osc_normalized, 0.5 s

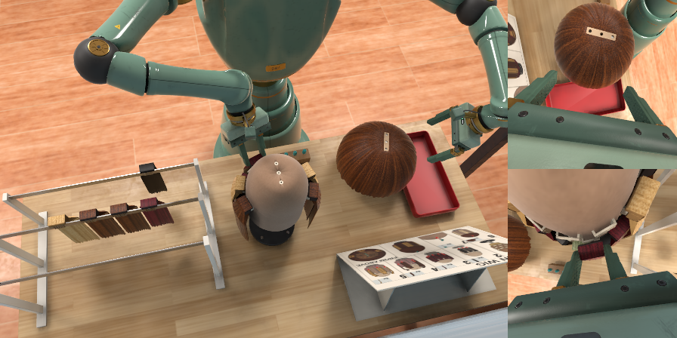R 446 -126 265, 43 14 -89, 31 -95 0, 37. L 479 365 235, -19 -46 -87, -93 38 0, 110. Base. Camera 920 -231 1205, -42 9 -90, 20 98 0

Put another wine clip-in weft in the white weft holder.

[0.048, -0.504, 0.130, -0.003, 0.011, -0.212, 1.00, 0.000, 0.000, 0.000, 0.000, 0.000, 0.000, -1.00, 0.000, 0.000, 0.000]
